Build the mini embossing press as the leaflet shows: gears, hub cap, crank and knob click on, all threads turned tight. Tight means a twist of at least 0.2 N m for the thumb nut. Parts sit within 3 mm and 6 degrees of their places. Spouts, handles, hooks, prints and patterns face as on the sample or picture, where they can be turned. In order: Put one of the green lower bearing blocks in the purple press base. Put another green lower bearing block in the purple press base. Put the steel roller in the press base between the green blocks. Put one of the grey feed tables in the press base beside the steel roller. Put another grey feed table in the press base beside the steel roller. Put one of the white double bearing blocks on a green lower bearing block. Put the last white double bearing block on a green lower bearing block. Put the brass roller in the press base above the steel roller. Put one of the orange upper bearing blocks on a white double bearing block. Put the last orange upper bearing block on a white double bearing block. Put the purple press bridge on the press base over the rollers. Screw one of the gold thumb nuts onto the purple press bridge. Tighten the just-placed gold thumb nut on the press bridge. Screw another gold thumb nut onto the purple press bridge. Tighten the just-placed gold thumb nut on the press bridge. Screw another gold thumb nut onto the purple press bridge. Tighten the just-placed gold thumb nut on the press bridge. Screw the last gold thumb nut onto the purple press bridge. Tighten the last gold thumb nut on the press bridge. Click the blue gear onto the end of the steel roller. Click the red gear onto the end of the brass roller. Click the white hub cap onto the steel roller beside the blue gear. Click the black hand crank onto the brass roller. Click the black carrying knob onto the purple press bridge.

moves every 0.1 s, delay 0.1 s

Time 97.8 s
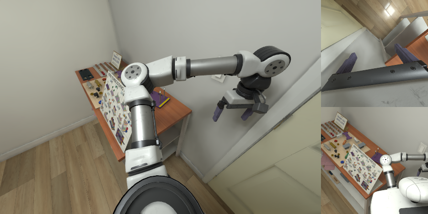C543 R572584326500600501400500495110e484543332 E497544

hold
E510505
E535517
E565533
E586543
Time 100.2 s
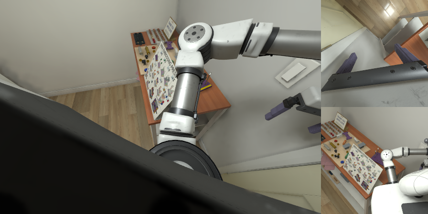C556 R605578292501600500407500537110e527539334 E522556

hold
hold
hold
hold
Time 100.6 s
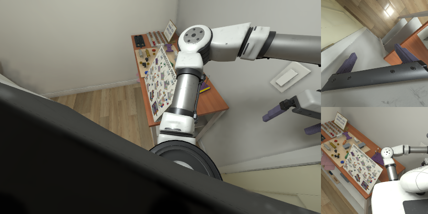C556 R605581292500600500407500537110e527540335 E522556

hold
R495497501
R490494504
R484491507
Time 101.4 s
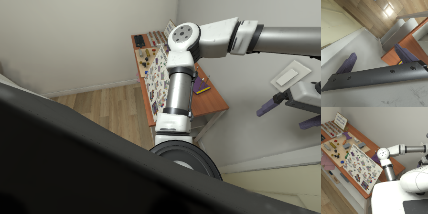C556 R597576295501600501407501537110e520539335 E522556

hold
hold
hold
hold
B500503498
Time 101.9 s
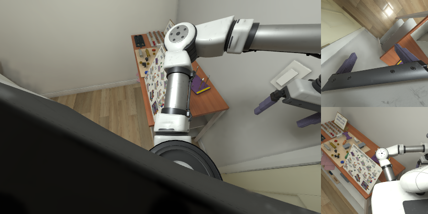C556 R595575296500600501407500537110e518539336 E522556

B500507496
B501511493
B501515491
B501518489
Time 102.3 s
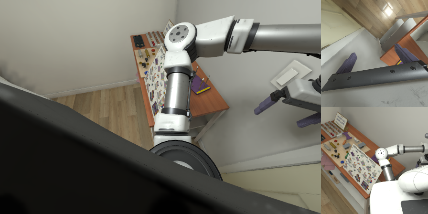C556 R596575296500600501407500537110e518539335 E522556

B501522487
B502525485
B502528482
B502531480
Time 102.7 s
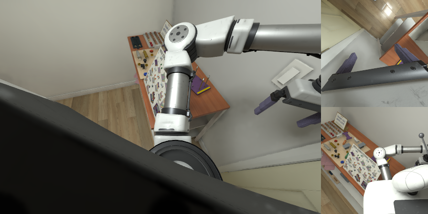C556 R596575296500600501407500537110e518539335 E522556

B502534479
B503536478
B503538476
B503541475
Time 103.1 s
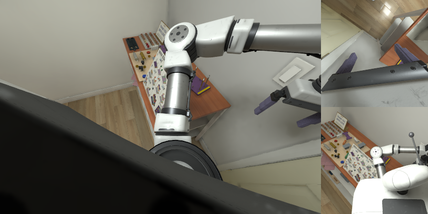C556 R596575296500600501407500537110e519539335 E522556

B503543474
B503544473
B504545472
B504546471
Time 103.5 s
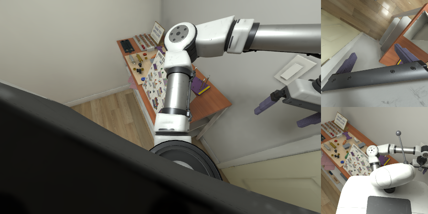C556 R596575296500600501407500537110e519539335 E522556

B504547471
B503547471
B503547471
B504547471
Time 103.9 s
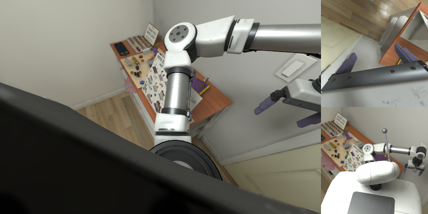C556 R596575296500600501407500537110e519539335 E522556

B504546471
B504545472
B503544473
B503543474
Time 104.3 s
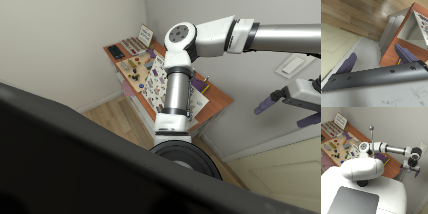C556 R596575296500600501407500537110e519539335 E522556

B503541474
B503539475
B503537477
B502535479
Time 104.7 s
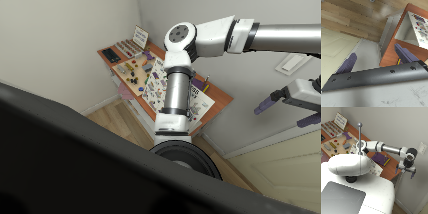C556 R596575296500600501407500537110e519539335 E522556

B502532481
B502528482
B502525484
B501522486
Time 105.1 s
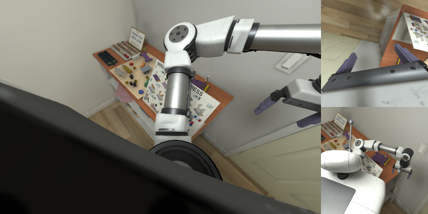C556 R596575296501600501407500537110e519539335 E522556

B501519489
B501515491
B501512493
B500508495
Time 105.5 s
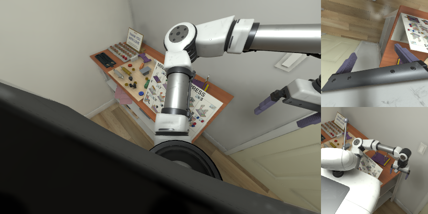C556 R596575296501600501407500537110e518539335 E522556

hold
B500502499
B501503498
B502507496
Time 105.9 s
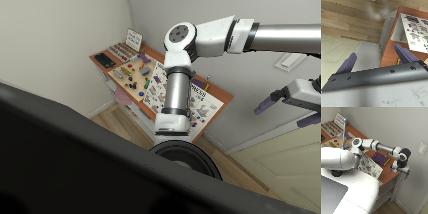C556 R595575296500600501407500537110e518539336 E522556

B503511495
B504515493
B505518491
B506521489
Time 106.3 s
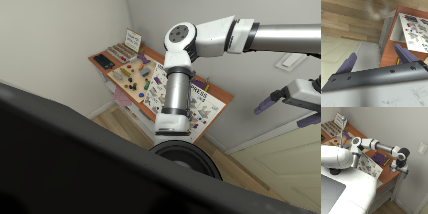C556 R596575296500600501407500537110e518539335 E522556

B506524488
B507528487
B508531486
B509533484
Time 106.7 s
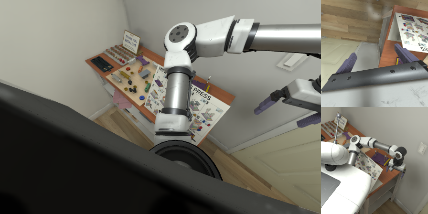C556 R595575296500600501407500537110e519539335 E522556

B510535482
B511538481
B511540480
B511542480
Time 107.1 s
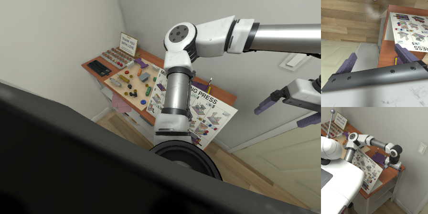C556 R595575296500600501407500537110e519539335 E522556

B512543479
B512544478
B513545477
B513547477
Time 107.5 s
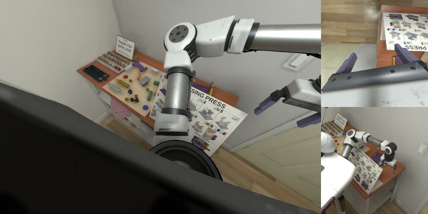C556 R596575296500600501407500537110e519539335 E522556

B513548477
B513547477
B513547477
B513547477
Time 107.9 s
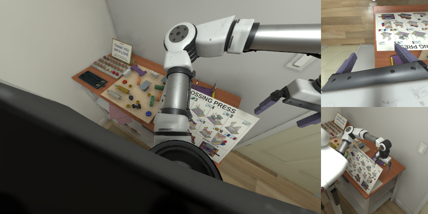C556 R596575296501600501407500537110e519539334 E522556

B513546477
B513545478
B512544478
B512543479
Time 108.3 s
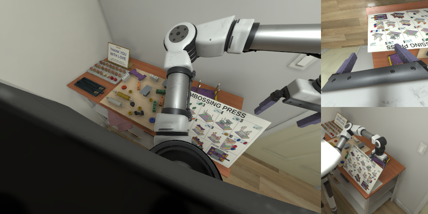C556 R596575296500600501407500537110e519539335 E522556

B511541480
B511539481
B510537482
B509535483
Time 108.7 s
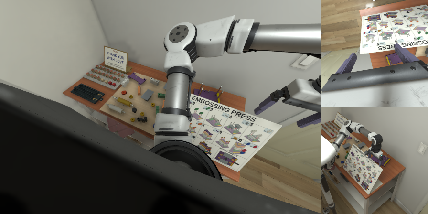C556 R596575296500600501407500537110e519539335 E522556

B508532484
B508529485
B507526487
B506523489
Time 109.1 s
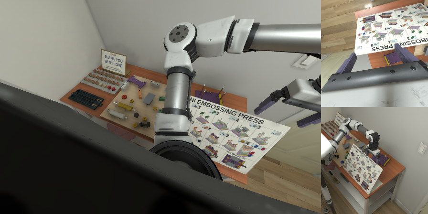C556 R596575296501600501407500537110e519539335 E522556

B505520491
B505516492
B504513493
B503509495
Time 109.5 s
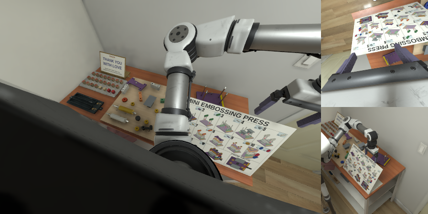C556 R596575296501600501407500537110e518539335 E522556

B501506497
hold
hold
hold
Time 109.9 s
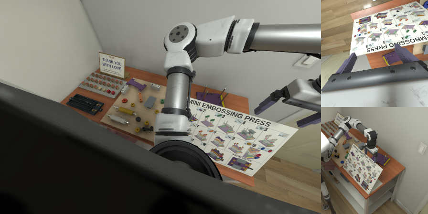C556 R596575296501600501407500537110e518539336 E522556

hold
hold
R496499507499500500476
R490498516499499500500
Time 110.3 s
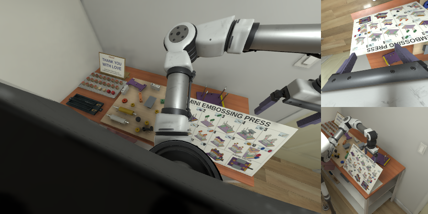C556 R595575296500600500407500537110e518539336 E522556

R482499529498498500500
R475501538497497500500
R469505543495496501500e452506501
R465508544495496501500e449504497
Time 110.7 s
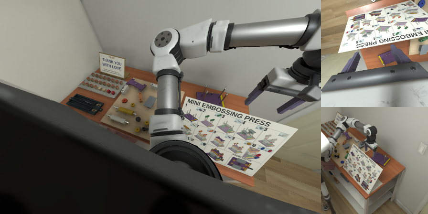C556 R587575308501600497406502534086e508543338 E522556

R463511543495496501500e449503494
R463514542494496501500e453504492
R463517541494495501500e457506491
R462520539495495501500e460503488
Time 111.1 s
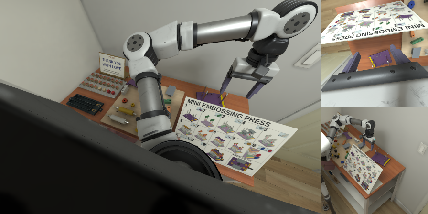C556 R572580326500599488404503528086e488545336 E522556

R462523536495495501500e464507489
R462525534495496501500e468514491
R462529532494496501500e471512490
R462532530494496502500e475506489
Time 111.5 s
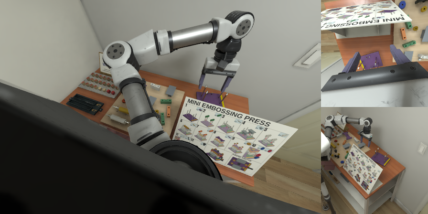C556 R556590341500598480402504521086e472549331 E522556

R462534527495495502500e477509490
R462536525495495502500e478518492
R462538524495495502500e481524494
R463539523494496502500e485523495
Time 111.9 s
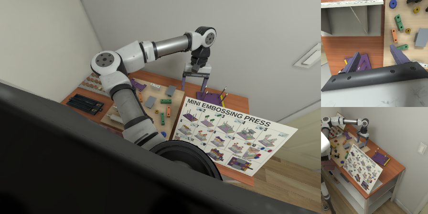C556 R540604352499596472401503514086e462554327 E522556

R465539522495496502500
R465540521495496502500
R465541519495496501500
R466543518495496501500
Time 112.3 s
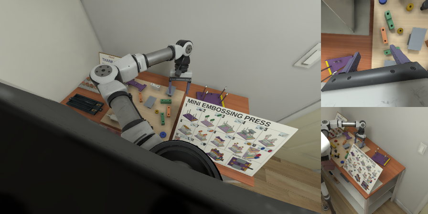C556 R526621361499593464400502508086e457563326 E522556

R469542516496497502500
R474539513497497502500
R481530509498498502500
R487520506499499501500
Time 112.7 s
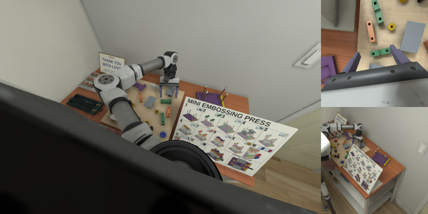C556 R513637367499591458400501503086e455573325 E522556

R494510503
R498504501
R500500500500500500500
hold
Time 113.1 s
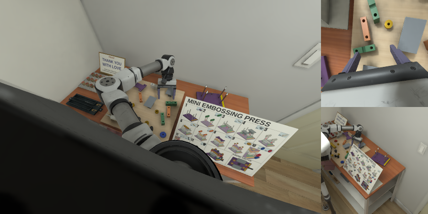C556 R511641368499591458400500503086e455576324 E522556

hold
R505506498
R509512496500499500500
R510518496
R507520497
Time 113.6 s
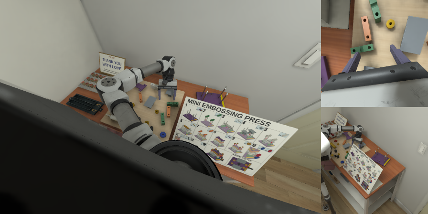C556 R513644367499591458400500502086e455577325 E522556

R503519498
R501516499
R501517499501500501476
hold
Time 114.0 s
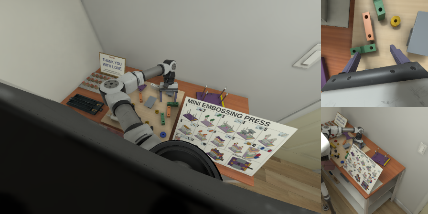C556 R515648367501591458400502502085e456580326 E522556

R500516499
hold
hold
hold
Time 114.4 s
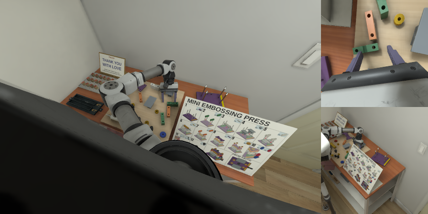C556 R516648367505590457400506502064e456581326 E522556

hold
hold
R491515499501500507522
hold
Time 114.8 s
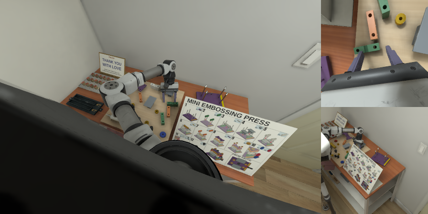C556 R517648367505590457400506502064e456581326 E522556

hold
hold
hold
R499515499
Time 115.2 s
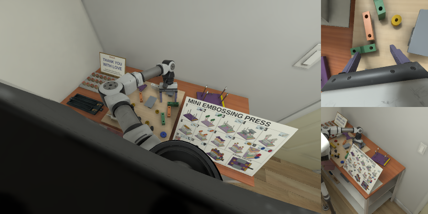C556 R515648367504590457400506502085e456581325 E522556

R499512499
R500506499
R500498499
R500488499
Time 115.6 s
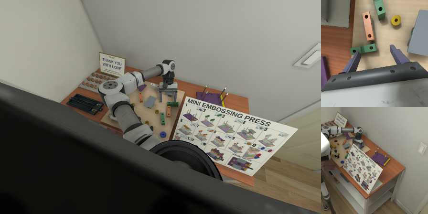C556 R514648367503590457400504502085e455580325 E522556

R500481500
R499481500
R500488500
R500494500
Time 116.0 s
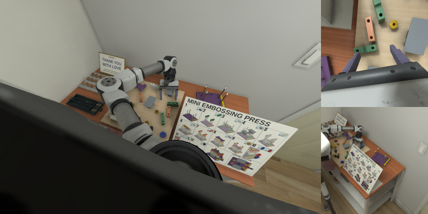C556 R514641366500591458400501502086e455576325 E522556

hold
hold
hold
hold
R505497498500500500510
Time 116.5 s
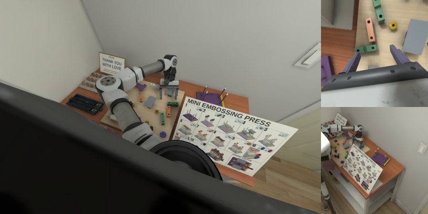C556 R514640366500591458400500502086e455575325 E522556

R512494494500501500500
R522494489500502500500
R527498486499502500500
R523503488
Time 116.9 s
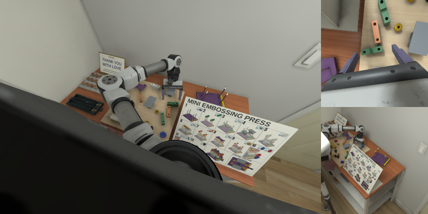C556 R521638363499591458400500503096e457575326 E522556

R515507492500501500500
R506506496
R502503498
hold
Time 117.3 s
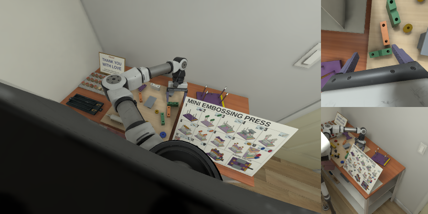C556 R526640360498591458400500505096e459576328 E522556

R500501500
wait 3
R495507503
R491514506
R490520506
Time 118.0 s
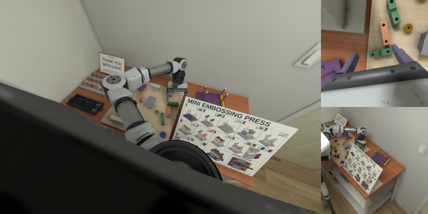C556 R525641361498591458400500505096e459576328 E522556

R493521504
R496520502
R499516501
R501509500
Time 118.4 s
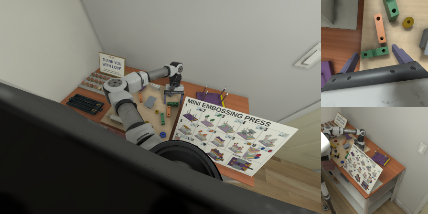C556 R522650362498591458400500504096e459581327 E522556

R500504500
hold
R500500500500499500466
hold
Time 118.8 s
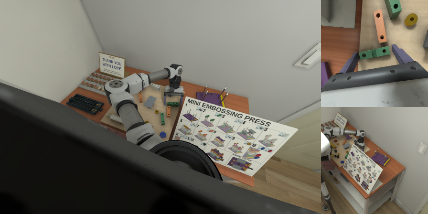C556 R522652363498591458400500504096e459582327 E522556

hold
hold
hold
hold
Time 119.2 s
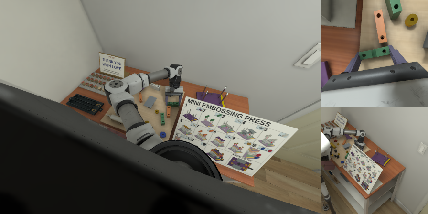C556 R523652363499591458400500504075e459582327 E522556

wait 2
R500492500
R502484501501498500500
R509477502502491501500
R517476503503485501500
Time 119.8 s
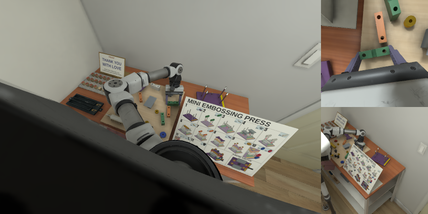C556 R523649363499591458400500503075e459580327 E522556

R521476504503481501500
R521476505503480501500
R522476505502481501500
R522477505502481501500
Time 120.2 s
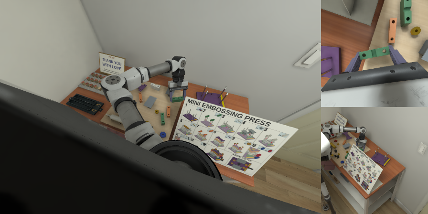C556 R530639364507593463402499478075e459576327 E522556

R523478505503481501500
R523479505503480500500
R524480505502480500500
R525481505501480500500
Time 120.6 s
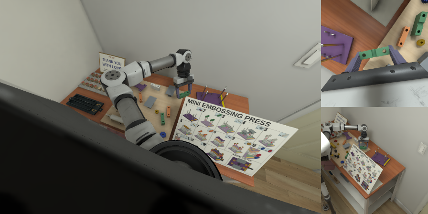C556 R540630366515594470412499452075e460571328 E522556

R527483505501481499500
R527484506501481499500e508489504
R528486506500481499500e509488504
R529487506500480499500
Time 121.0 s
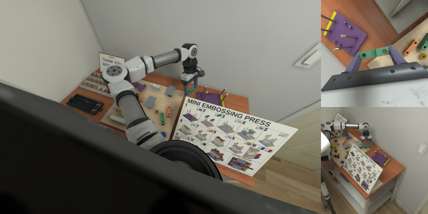C556 R550623369524594477429500430075e464567330 E522556

R530490506500480498500
R531491506499481497500
R530494507499481497500
R531496507499481497500
